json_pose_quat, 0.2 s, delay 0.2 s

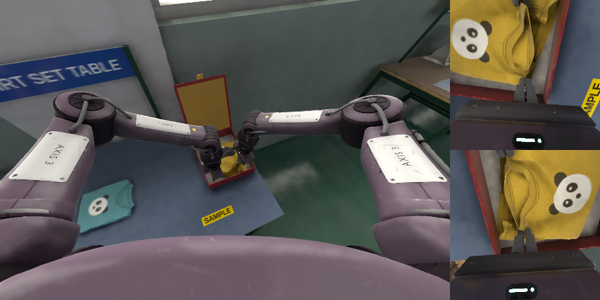R 526 -74 44, 9 9 -99, 91 39 12, 4. L 454 50 45, 13 0 -99, -92 -38 -12, 2. Base. Head 0 54. Camera 130 0 695, 58 0 -82, 0 -100 0
{"right": {"position": [0.526, -0.074, 0.044], "rotation": [0.014, 0.547, 0.835, 0.062], "gripper": 0.004}, "left": {"position": [0.454, 0.050, 0.045], "rotation": [0.035, -0.830, 0.554, -0.056], "gripper": 0.002}, "base": [0.000, 0.000, 0.000], "head": [0.002, 0.949]}

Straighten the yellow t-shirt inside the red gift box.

{"right": {"position": [0.521, -0.076, 0.052], "rotation": [0.070, 0.540, 0.826, 0.148], "gripper": 0.005}, "left": {"position": [0.449, 0.047, 0.051], "rotation": [0.120, -0.819, 0.550, -0.112], "gripper": 0.000}}
